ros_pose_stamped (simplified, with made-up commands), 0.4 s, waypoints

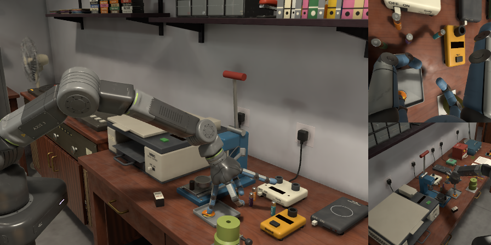R 718 155 64, 52 0 -85, 1 -100 0, 46, tips 0 -31 133, 111 0 132, 0 31 133, -113 0 131. Camera 685 -825 617, -14 94 -30, 99 15 -1
pose: {position: {x: 0.7181, y: 0.1548, z: 0.0641}, orientation: {x: -0.962, y: -0.003, z: -0.272, w: 0.000}}
gripper: {position: 0.0462}
thumb: {thumb_x: 0.0000, thumb_y: -0.0311, thumb_z: 0.1326}
index: {index_x: 0.1114, index_y: 0.0000, index_z: 0.1320}
middle: {middle_x: 0.0000, middle_y: 0.0310, middle_z: 0.1327}
ring: {ring_x: -0.1125, ring_y: 0.0000, ring_z: 0.1310}

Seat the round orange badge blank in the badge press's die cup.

pose: {position: {x: 0.7435, y: 0.1606, z: 0.0621}, orientation: {x: -0.962, y: -0.006, z: -0.272, w: 0.001}}
gripper: {position: 0.0463}
thumb: {thumb_x: 0.0000, thumb_y: -0.0313, thumb_z: 0.1326}
index: {index_x: 0.1151, index_y: 0.0000, index_z: 0.1285}
middle: {middle_x: 0.0000, middle_y: 0.0319, middle_z: 0.1328}
ring: {ring_x: -0.1158, ring_y: 0.0000, ring_z: 0.1278}
